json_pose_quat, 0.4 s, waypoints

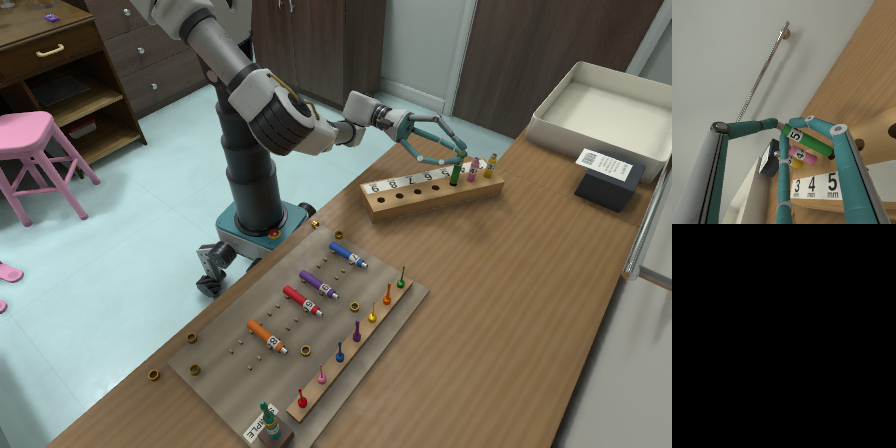R 635 9 140, 97 -23 -2, -2 0 -100, 19, tips 0 -17 199, 13 7 201, -13 8 201. Base. Camera 724 -790 724, -31 60 -74, 89 45 -1
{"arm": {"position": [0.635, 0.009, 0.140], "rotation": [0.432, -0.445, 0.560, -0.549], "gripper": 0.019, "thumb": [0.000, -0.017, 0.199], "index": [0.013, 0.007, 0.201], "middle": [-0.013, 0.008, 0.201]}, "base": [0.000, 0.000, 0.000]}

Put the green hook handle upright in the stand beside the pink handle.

{"arm": {"position": [0.636, 0.009, 0.112], "rotation": [0.432, -0.446, 0.564, -0.544], "gripper": 0.004, "thumb": [0.000, -0.013, 0.199], "index": [0.002, 0.003, 0.198], "middle": [-0.003, 0.003, 0.197]}}
